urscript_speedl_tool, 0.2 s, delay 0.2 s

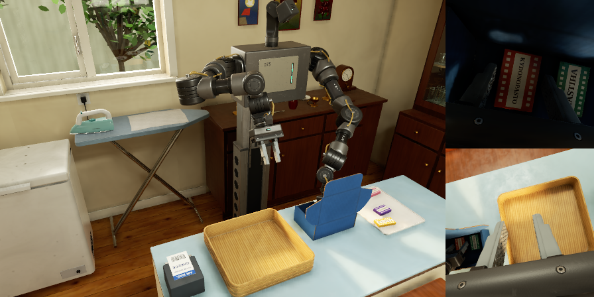R 169 565 982, 21 83 -52, -93 0 -37, 34. L 487 948 1106, 19 87 -46, -93 1 -37, 60. Base. Camera 1795, -1 47 89, 100 1 0

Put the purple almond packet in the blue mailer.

speedl(in_tool([0.000, 0.000, 0.000, 0.00, 0.00, 0.00]), a=5) # right
rq_move(176) # right
speedl(in_tool([0.085, -0.082, -0.147, 0.02, 0.05, -0.03]), a=5) # left
rq_move(97) # left
set_base([0.000, 0.000, 0.00])
